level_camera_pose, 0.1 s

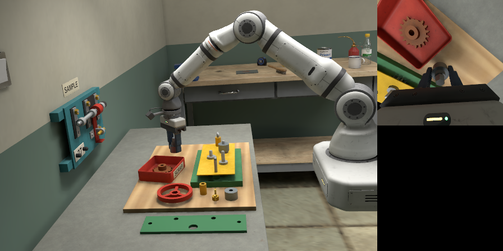R -93 512 1429, 0 100 0, -55 0 84, 40. Base. Camera 589, -2 29 96, 100 8 0
R477628607500600500445500584040 B500500500

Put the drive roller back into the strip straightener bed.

R486623601500600500462500592000
